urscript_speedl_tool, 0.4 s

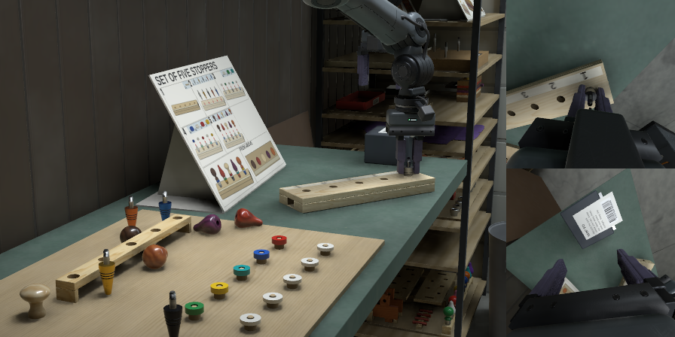R 308 237 1874, 0 100 0, 75 0 -66, 94. L 329 389 1626, 0 100 0, 100 0 -2, 22. Base. Camera 439, 0 23 97, 100 1 0

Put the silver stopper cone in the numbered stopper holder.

speedl(in_tool([0.000, 0.000, 0.000, 0.00, 0.00, 0.00]), a=5) # right
rq_move(0) # right
speedl(in_tool([0.000, 0.000, -0.001, 0.00, 0.00, 0.00]), a=5) # left
rq_move(163) # left
set_base([0.000, 0.000, 0.000])
